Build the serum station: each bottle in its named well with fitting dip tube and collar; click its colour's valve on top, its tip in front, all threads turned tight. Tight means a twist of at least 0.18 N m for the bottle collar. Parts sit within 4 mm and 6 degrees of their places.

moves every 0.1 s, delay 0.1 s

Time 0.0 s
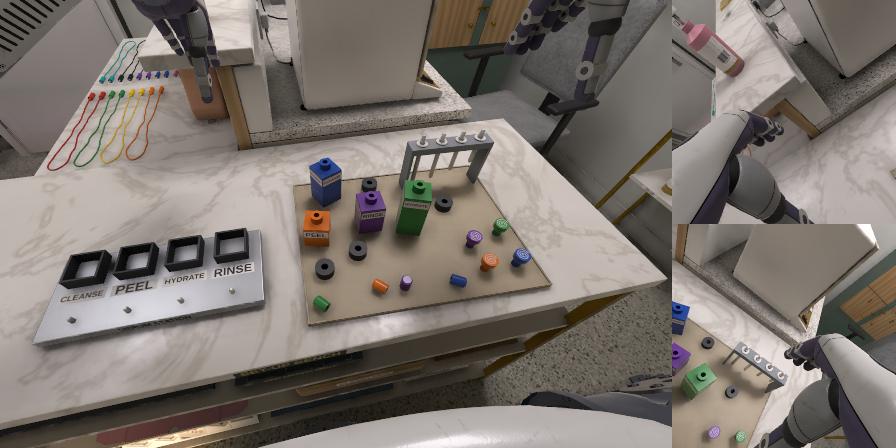C550 R561533336500600500481500598096t515488623i521606624m504606625r487607622l472604602e628506260 L454549367500600500519500402096t515512623i521394624m504394625r487393622l472396602e399536296

hold
R500499500 L500499500
R500495500e500495500 L500495500e500495500
R500489500e500489500 L500489500e500489500
R500484500e500483500 L500483500e500483500
R500480500e500480500 L500480500e500480500
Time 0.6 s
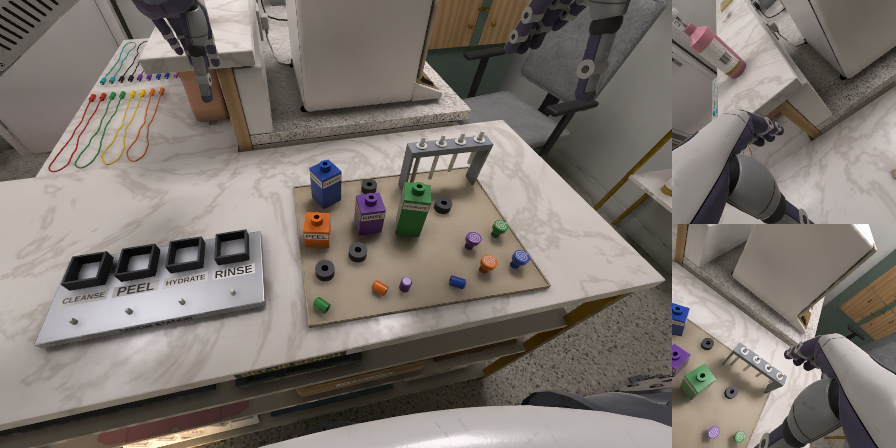C550 R561533336500600500481500598096t515488623i521606624m504606625r487607622l472604602e628505260 L454549367500600500519500402096t515512623i521394624m504394625r487393622l472396602e399536296

R500475500e499477500 L500476500e501477500
R500474500e499476500 L500474500e501476500
R500476500e499477500 L500475500e501477500
R500477500e500478500 L500477500e500478500
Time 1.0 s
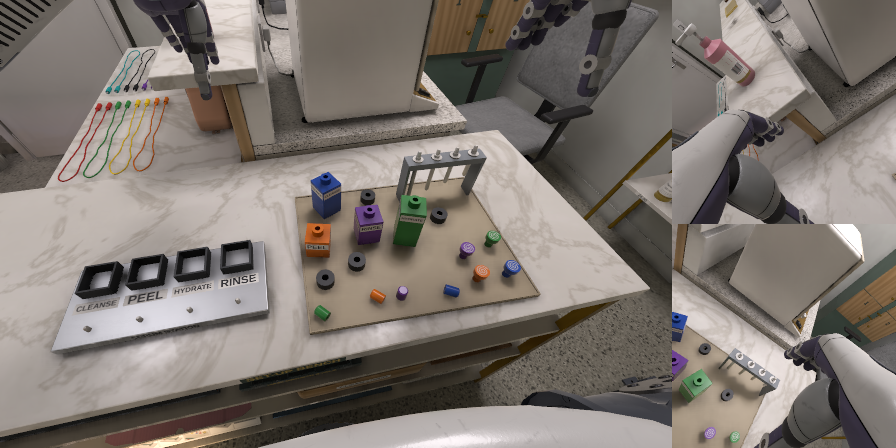C550 R561531336500600500481500598096t515488623i521606624m504606625r487607622l472604602e627504260 L454548367500600500519500402096t515512623i521394624m504394625r487393622l472396602e400534296

R500478500e500478500 L500478500e500478500
R500478500e500478500 L500478500e500478500
R500479500e500478500 L500479500e500479500
R500478500e500478500 L500479500e500478500
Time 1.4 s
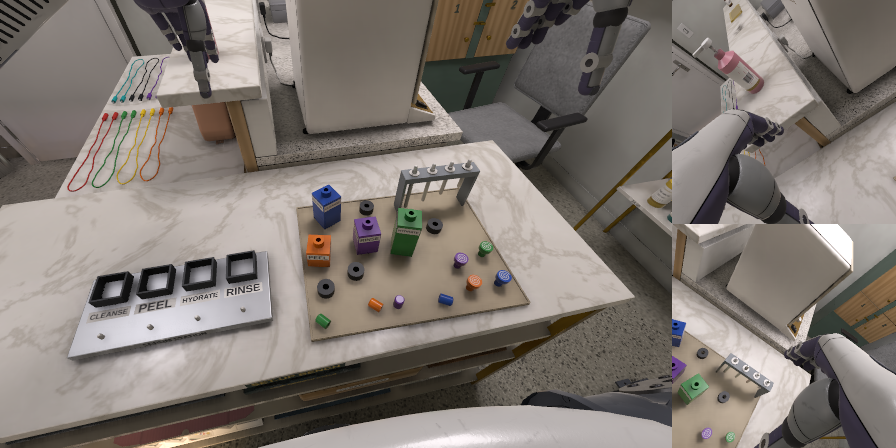C550 R561531336500600500481500598096t515488623i521606624m504606625r487607622l472604602e627503260 L454548367500600500519500402096t515512623i521394624m504394625r487393622l472396602e400534296

R500478500e500478500 L500478500e500478500
R500479500e500479500 L500478500e500478500
R500480500e500479500 L500479500e500479500
R500480500e500479500 L500480500e500480500
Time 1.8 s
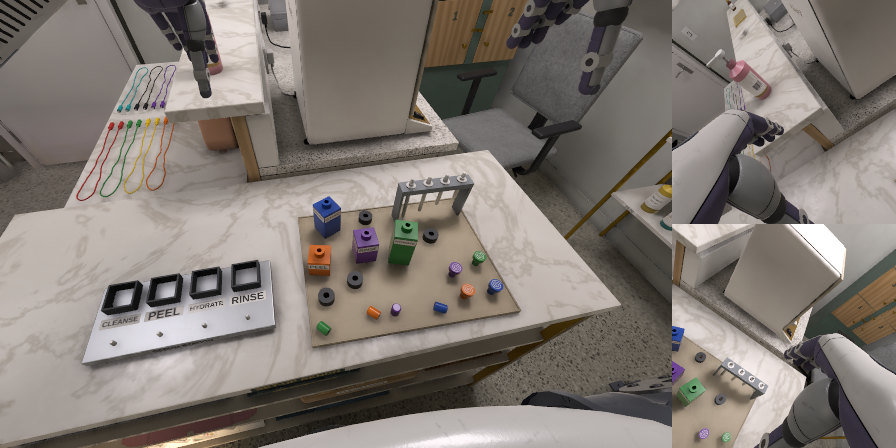C550 R561531336500600500481500598096t515488623i521606624m504606625r487607622l472604602e627505260 L454548367500600500519500402096t515512623i521394624m504394625r487393622l472396602e400535296

R500478500e500478500 L500479500e500479500
R500478500e500478500 L500478500e500478500
R500479500e500479500 L500479500e499478500
R500478500e500479500 L500478500e500478500
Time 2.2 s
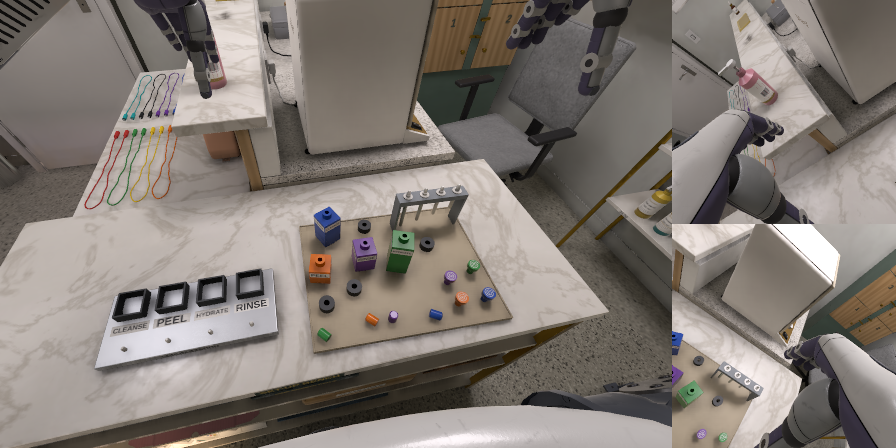C550 R561531336500600500481500598096t515488623i521606624m504606625r487607622l472604602e627504260 L454548367500600500519500402096t515512623i521394624m504394625r487393622l472396602e400534296

R500480500e500480500 L500480500e499480500
R500480500e500480500 L500480500e500480500
R500480500e500480500 L500480500e500480500
R500480500e500480500 L500480500e500480500
